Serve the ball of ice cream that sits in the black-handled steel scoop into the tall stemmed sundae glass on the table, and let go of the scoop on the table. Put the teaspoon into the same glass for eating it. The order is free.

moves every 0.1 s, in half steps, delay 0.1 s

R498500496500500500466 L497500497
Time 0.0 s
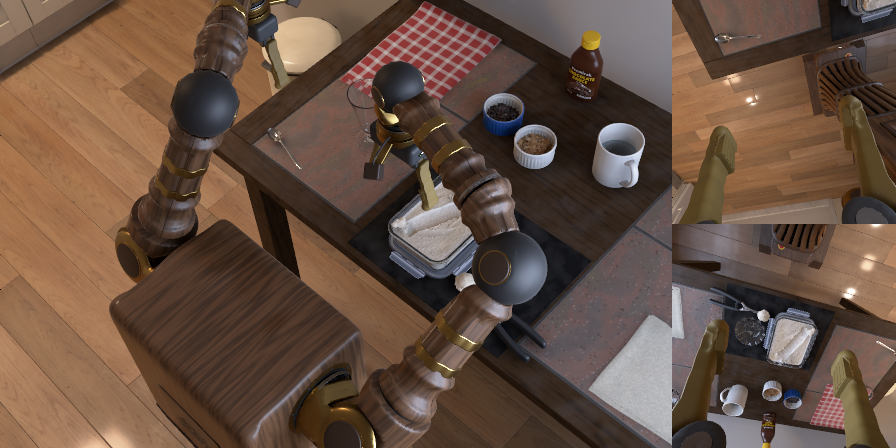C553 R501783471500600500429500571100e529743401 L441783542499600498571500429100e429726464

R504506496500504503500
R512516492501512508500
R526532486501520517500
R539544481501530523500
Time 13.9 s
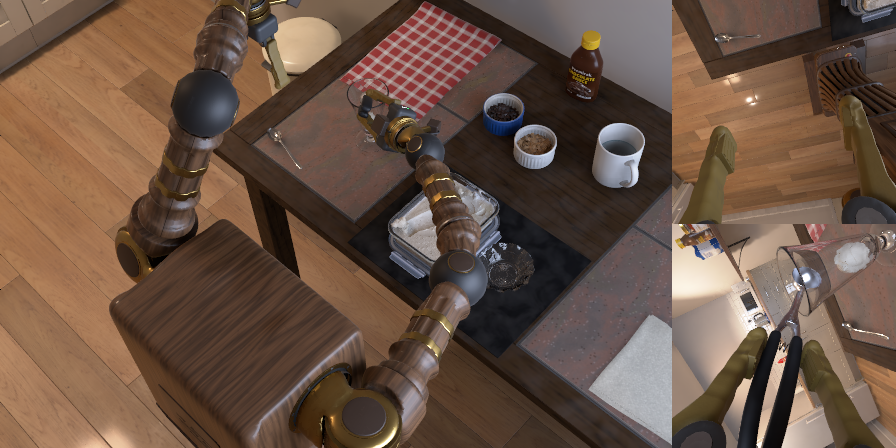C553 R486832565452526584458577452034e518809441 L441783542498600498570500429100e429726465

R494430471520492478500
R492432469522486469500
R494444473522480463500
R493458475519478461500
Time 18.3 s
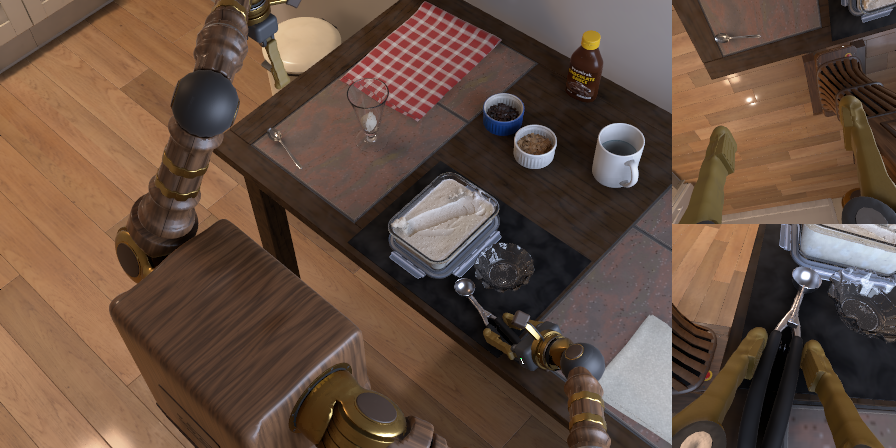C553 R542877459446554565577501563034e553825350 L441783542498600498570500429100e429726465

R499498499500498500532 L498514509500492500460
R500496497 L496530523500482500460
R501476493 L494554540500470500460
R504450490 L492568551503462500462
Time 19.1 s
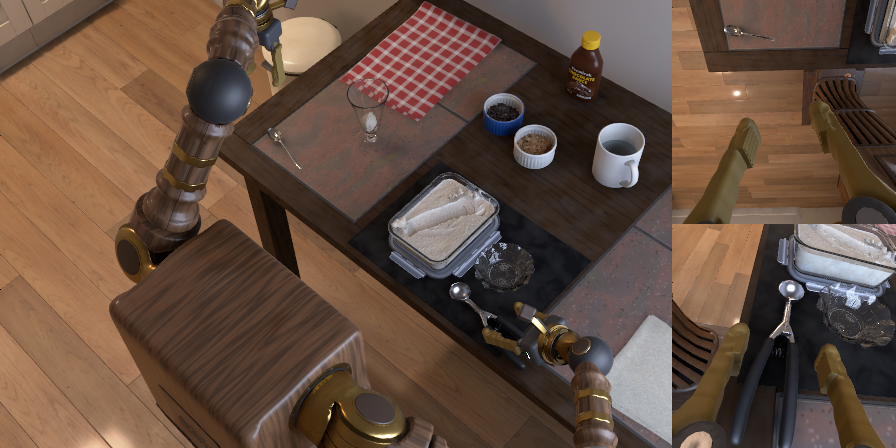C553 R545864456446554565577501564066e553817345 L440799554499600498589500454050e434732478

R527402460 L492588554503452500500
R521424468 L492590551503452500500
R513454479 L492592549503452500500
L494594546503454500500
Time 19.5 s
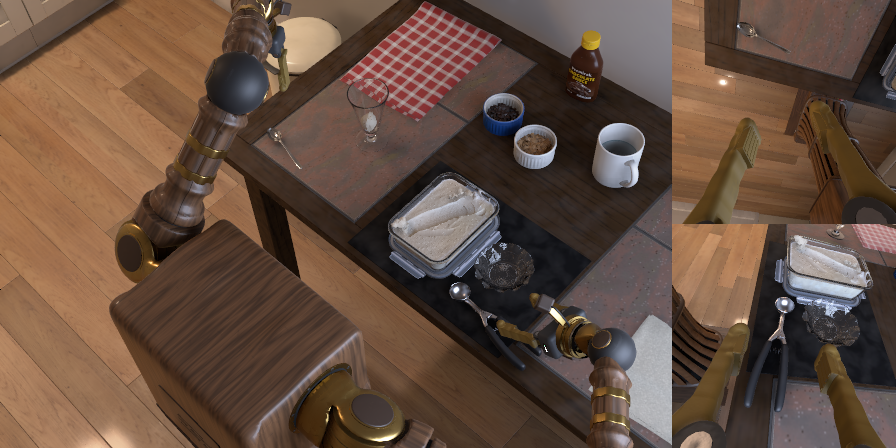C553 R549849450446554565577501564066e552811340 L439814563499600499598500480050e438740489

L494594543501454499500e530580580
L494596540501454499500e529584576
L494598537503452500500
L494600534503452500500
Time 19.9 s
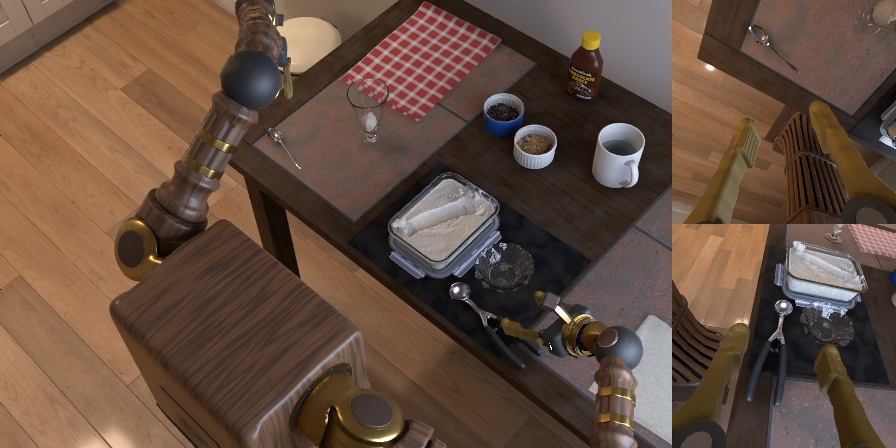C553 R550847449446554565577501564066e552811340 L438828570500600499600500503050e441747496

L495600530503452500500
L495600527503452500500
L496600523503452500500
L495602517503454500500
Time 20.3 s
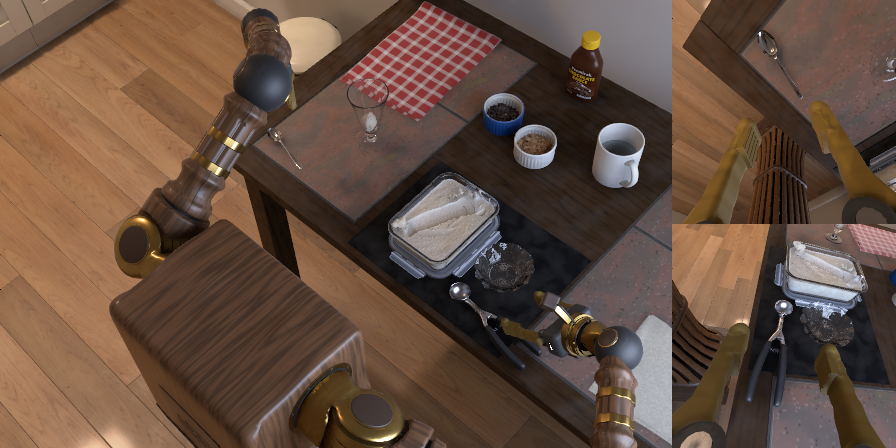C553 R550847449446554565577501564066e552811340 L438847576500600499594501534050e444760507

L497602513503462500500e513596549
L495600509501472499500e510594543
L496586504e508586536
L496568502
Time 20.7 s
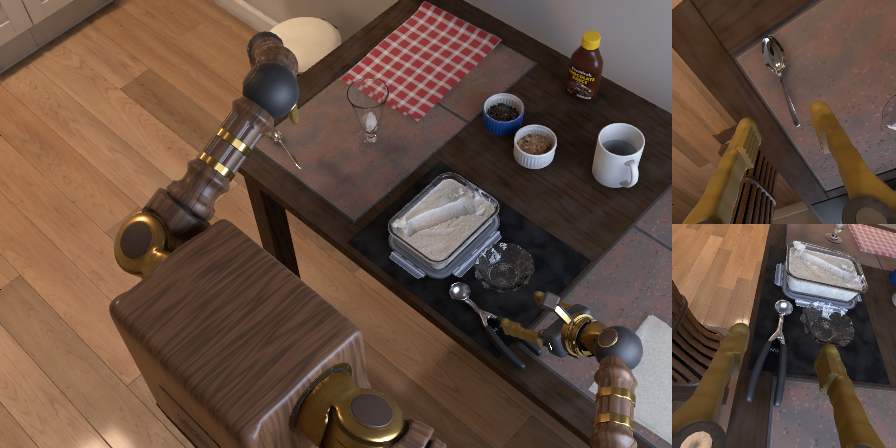C553 R550847449446554565577501564066e552811340 L437864579500600500585500553050e445771512

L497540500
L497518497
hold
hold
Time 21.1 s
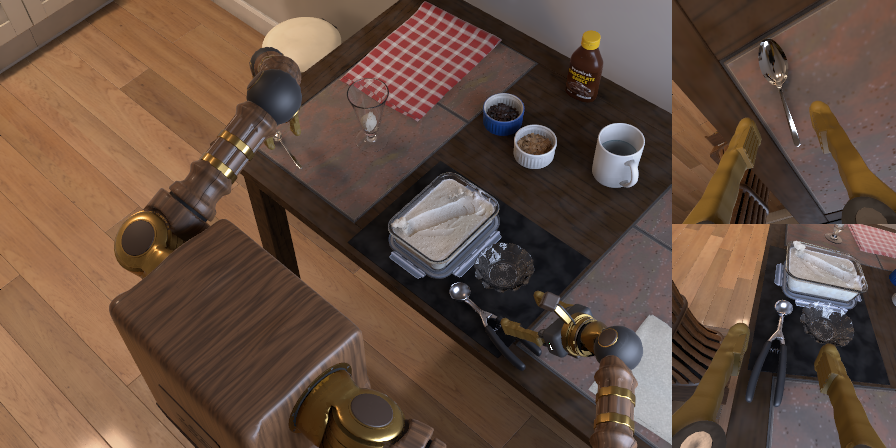C553 R550847449446554565577501564066e552811340 L437871579500600500584500554050e445774514

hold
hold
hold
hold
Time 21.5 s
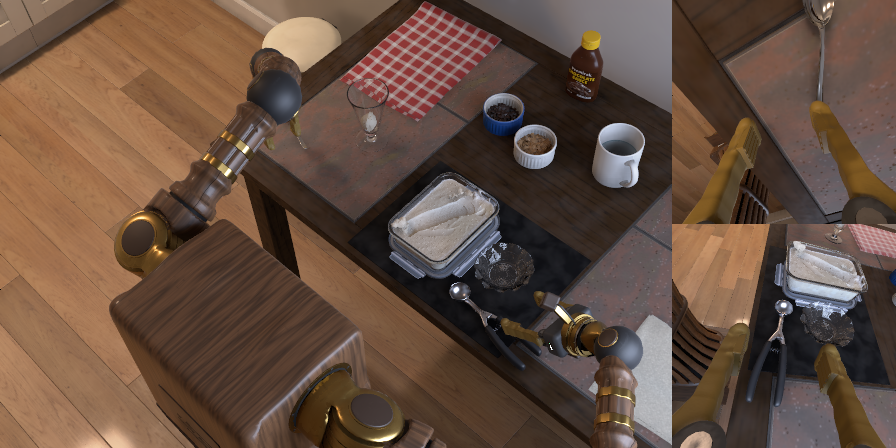C553 R550847449446554565577501564066e552811340 L437871579500600500584500554050e445774514

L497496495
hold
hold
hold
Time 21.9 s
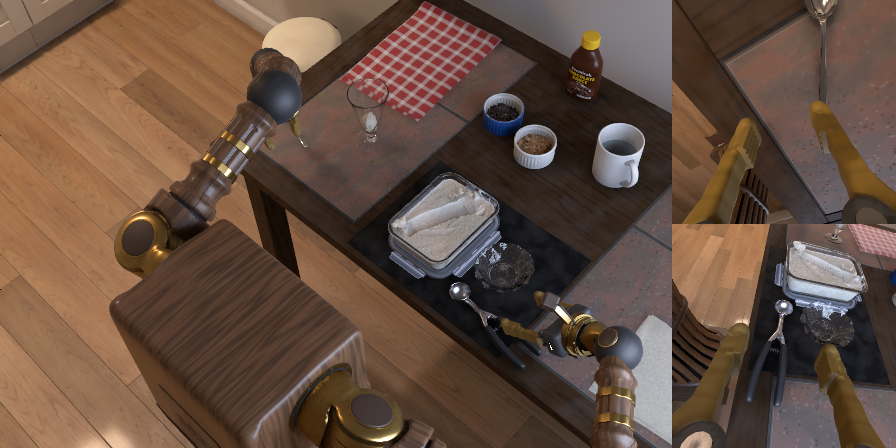C553 R550847449446554565577501564066e552811340 L437871579500600500584500554050e445774513

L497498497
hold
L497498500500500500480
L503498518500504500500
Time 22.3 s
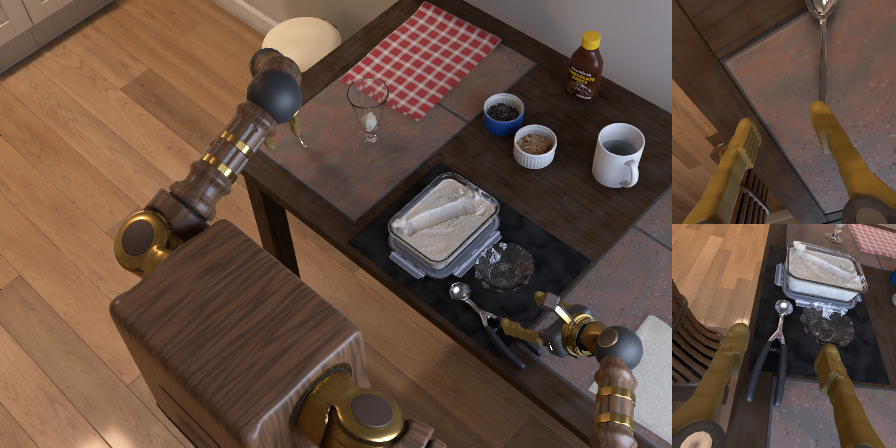C553 R550847449446554565577501564066e552811340 L437871579500600500584500554050e445774514

L508500539500508500500
L513500557500512500500
L515502564500514500500
L515506561500512500500
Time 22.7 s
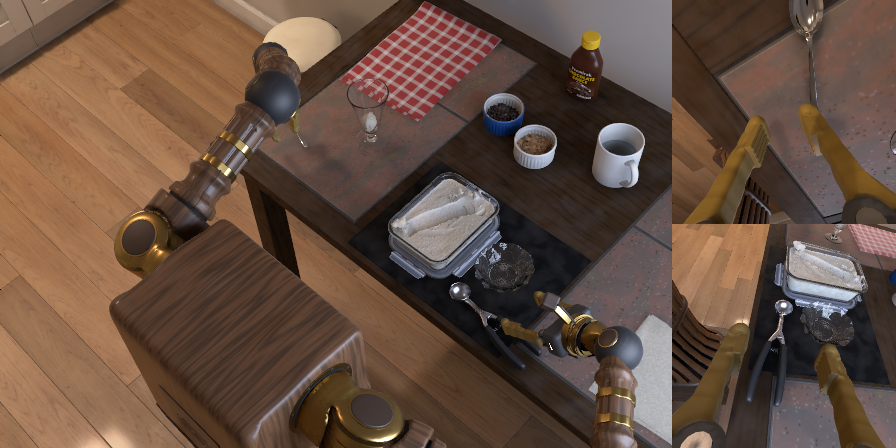C553 R550847449446554565577501564066e552811340 L439871584500600500586500551030e443777517

L515512553500510500500
L509524535
L502534515
L499536501
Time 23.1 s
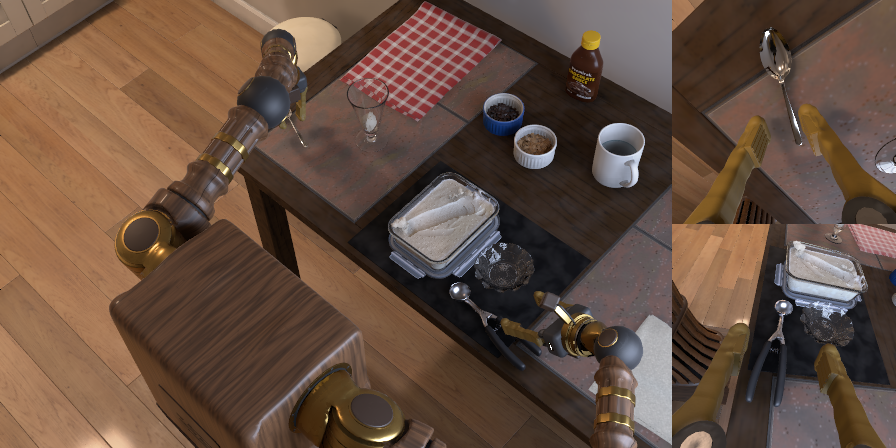C553 R550847449446554565577501564066e552811340 L442874595499600499589501545030e437788524

L497534497
L497528495
L497520495
hold
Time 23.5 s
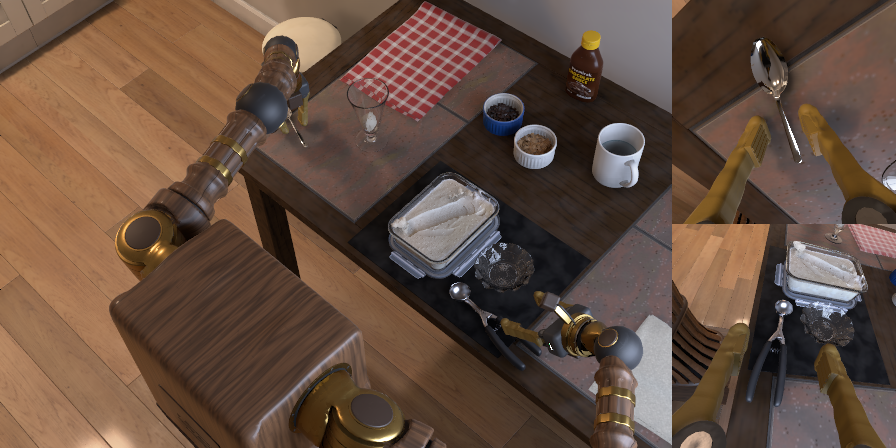C553 R550847449446554565577501564066e552811340 L442880595499600499589501545030e436792525

L497502495
hold
hold
hold
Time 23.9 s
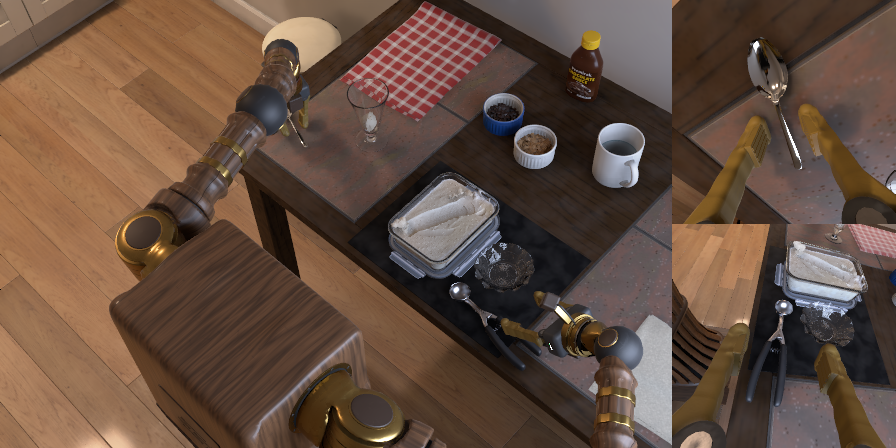C553 R550847449446554565577501564066e552811340 L442881595499600499589501545030e436793525

L495498493501500499470
hold
hold
hold
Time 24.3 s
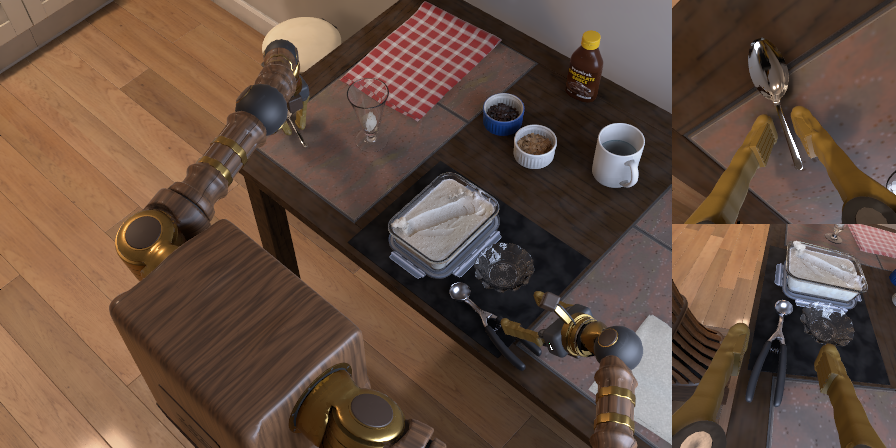C553 R550847449446554565577501564066e552811340 L442881595500600499589500545006e436792525

hold
hold
hold
hold
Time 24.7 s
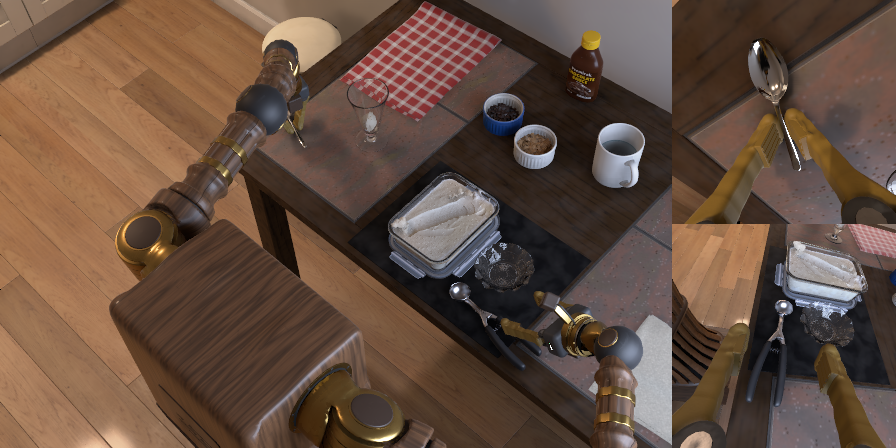C553 R550847449446554565577501564066e552811340 L442881595500600500589500545005e436792525

L497484492
L498460490500498500500
L503426484497494497500
R498498496 L511394475493488496500e504470493
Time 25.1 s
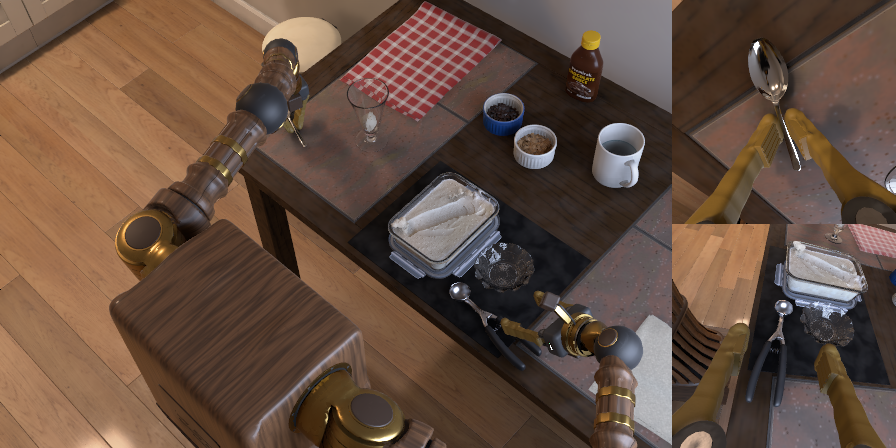C553 R550847449446554565577501564066e552811340 L442878595500600500589500545005e437788524

L524376467488482492500e502464491
L536370460482474490500
L547376456479468487500
L554384454476464484500
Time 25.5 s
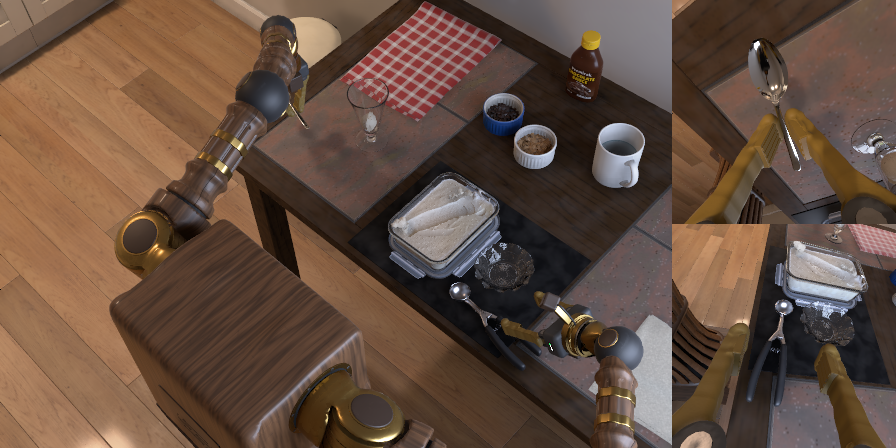C553 R550847449446554565577501564066e552811340 L446859591505600494584500555005e439776520

L558394458476462482500
L561406461476462479500
L563416465476462476500
L563424471479462473500
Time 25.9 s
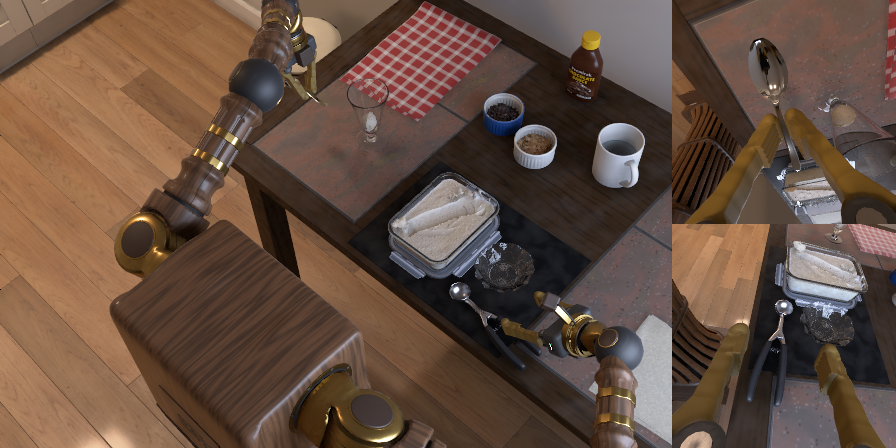C553 R550847449446554565577501564066e552811340 L456842585517597483570500572005e436769518

L565430475478464470500
L565436480480466469500
L566444483480468469500
L564448488481468467500
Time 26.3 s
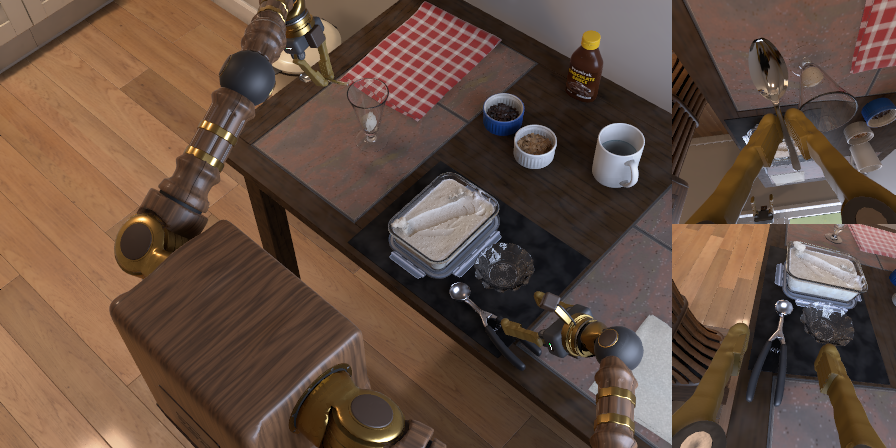C553 R550847449446554565577501564066e552811340 L468830582536590477554500584005e433765518

L565454490482468466500
L566458495484468464500e494532522
L565464496485470463500e497532519
L562470499486470461500e500532518
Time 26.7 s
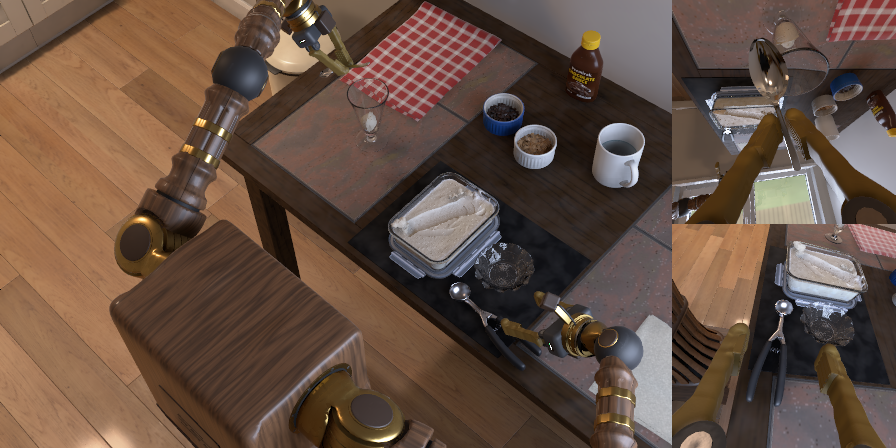C553 R550847449446554565577501564066e552811340 L479823582557579477537500593005e432764518

L561476498488470460500
L559480499490470459500
L555488498492472461500
L549500498494474465500
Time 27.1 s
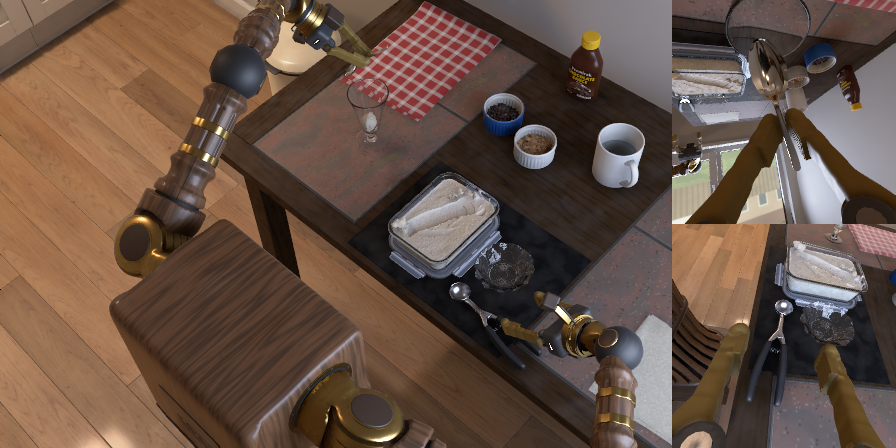C553 R550847449446554565577501564066e552811340 L489820582574565482523500597005e431762518

L537514498495478472500
L524526497497484479500
L512528495501490487500
L504520496
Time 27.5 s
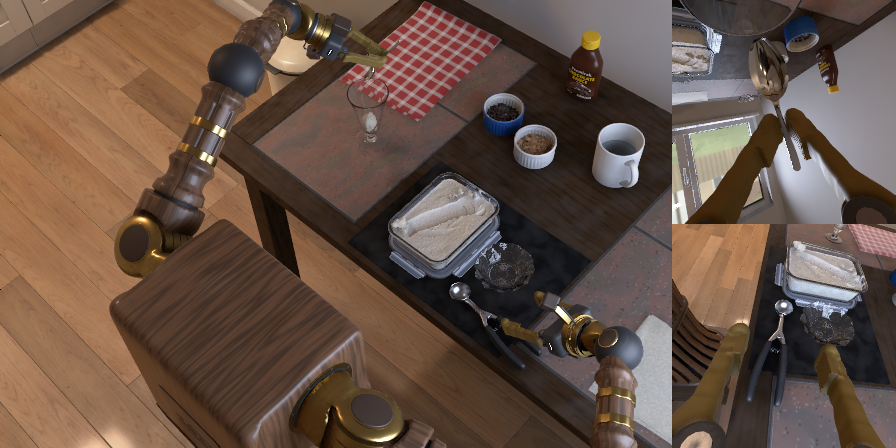C553 R550847449446554565577501564066e552811340 L496822583587549491510500600005e431762518

hold
hold
hold
L493520496
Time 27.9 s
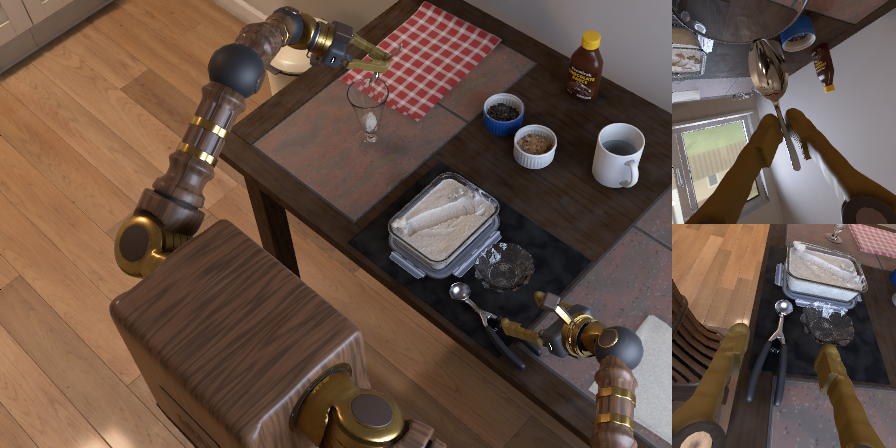C553 R550847449446554565577501564066e552811340 L497824583588548493508500600005e431762518

L488542495499500499500
L484562497
L481566497e512576532
L480562498
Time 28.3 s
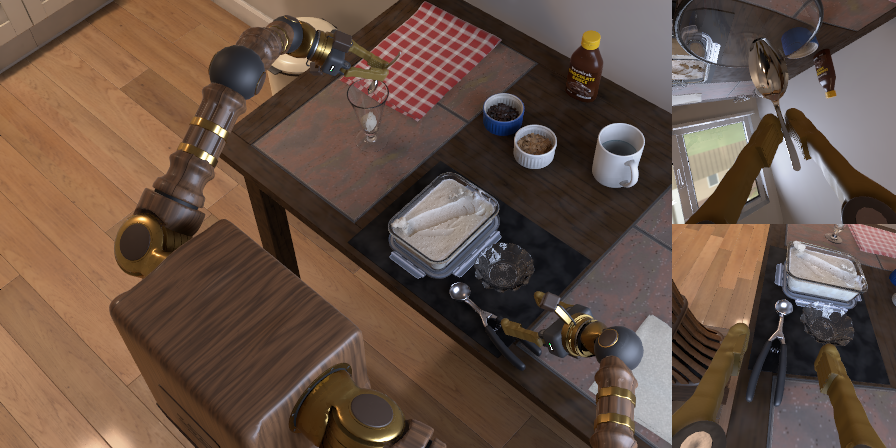C553 R550847449446554565577501564066e552811340 L495832583588547492508500600005e430766521

L481556497500502500500
L484548497
L484542497
L486532498
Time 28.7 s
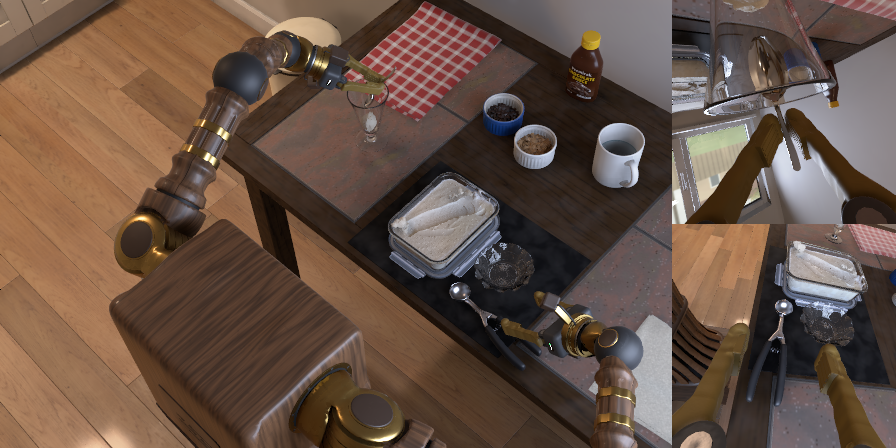C553 R550847449446554565577501564066e552811340 L493841583588547491509501600005e430772523

L487524497
hold
hold
L497500495
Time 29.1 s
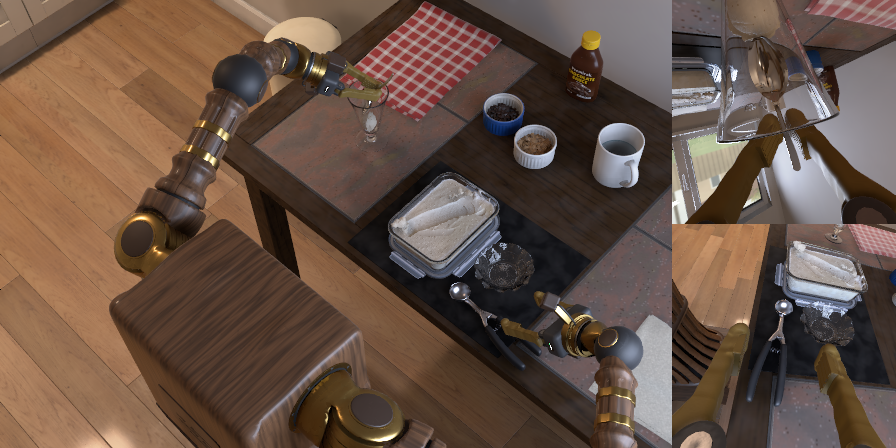C553 R550847449446554565577501564066e552811340 L492844583588547492509500600005e430774524

hold
hold
L496498496500500500510
hold
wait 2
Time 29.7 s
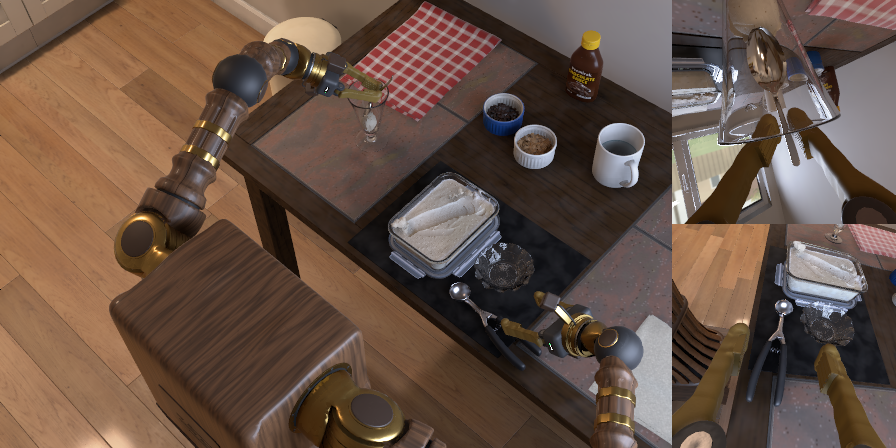C553 R550847449446554565577501564066e552811340 L492845583588547491509501600016e430774524

L498498496
hold
L490486496
L474466499
L453436501
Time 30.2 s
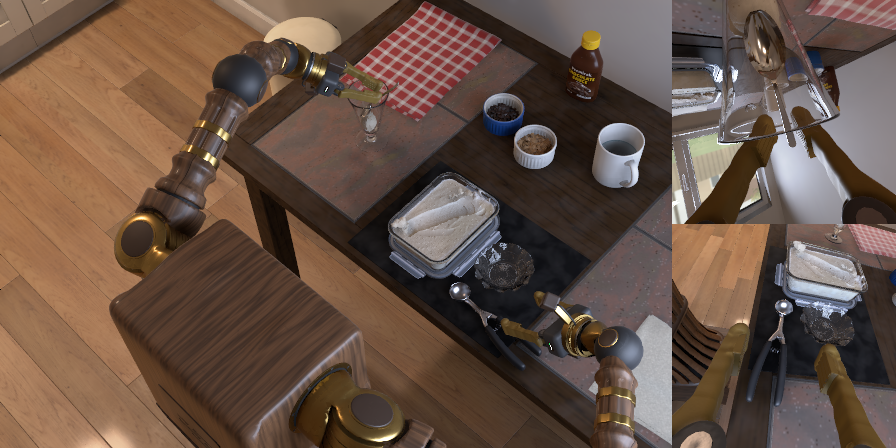C553 R550847449446554565577501564066e552811340 L491843583588547491509501600016e429773524

L436408502e479470497
L425390503e474460493
L422380503e471458490
L428388503e470468495
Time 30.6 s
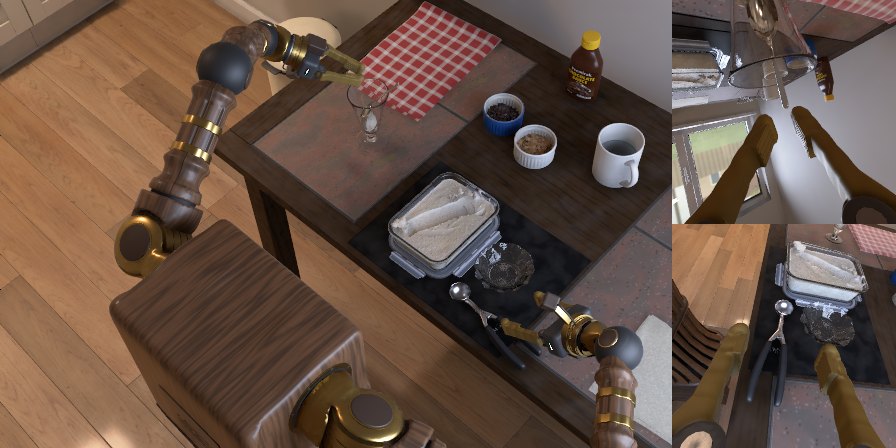C553 R550847449446554565577501564066e552811340 L480827584588547492509500600016e423761521

L441406504e477482499
L457434500
hold
hold
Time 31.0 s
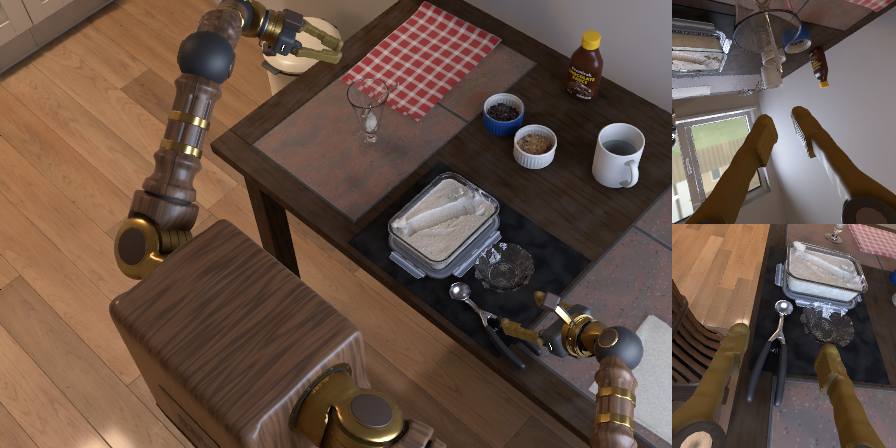C553 R550847449446554565577501564066e552811340 L473814585588547492509500600016e419754519

hold
hold
hold
L497498497
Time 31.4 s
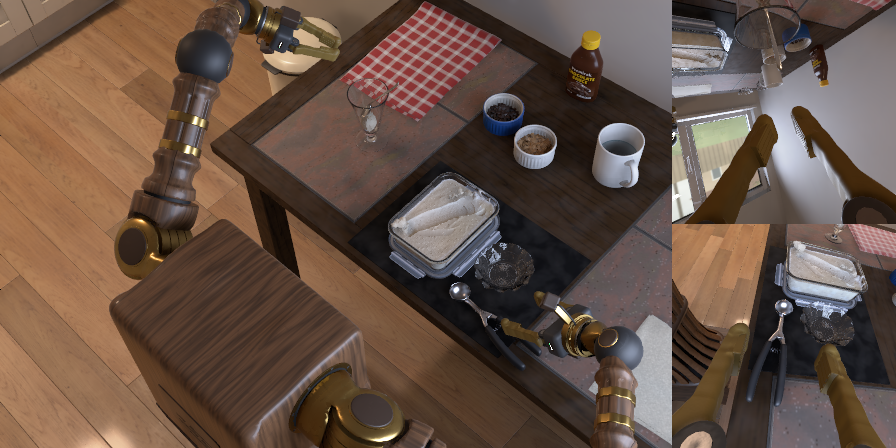C553 R550847449446554565577501564066e552811340 L472814585588547491509501600016e418754519

hold
hold
hold
hold
